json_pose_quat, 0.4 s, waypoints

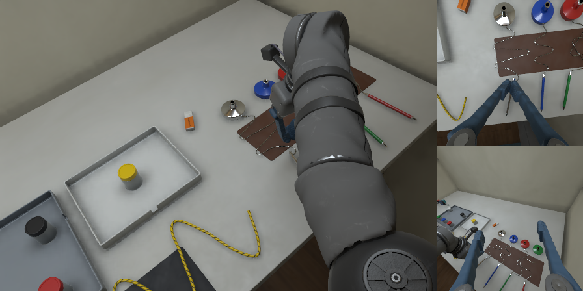R 431 -447 387, 87 0 -50, 0 -100 0, 124. L 511 -226 86, 13 -14 -98, -76 -65 -1, 0. Camera 461 222 618, 27 -56 -78, -95 -30 -11
{"right": {"position": [0.431, -0.447, 0.387], "rotation": [0.000, 0.865, -0.001, 0.502], "gripper": 0.124}, "left": {"position": [0.511, -0.226, 0.086], "rotation": [0.036, 0.903, -0.420, 0.088], "gripper": 0.000}}

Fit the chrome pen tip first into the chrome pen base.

{"left": {"position": [0.483, -0.208, 0.034], "rotation": [0.012, 0.902, -0.430, 0.026], "gripper": 0.021}}
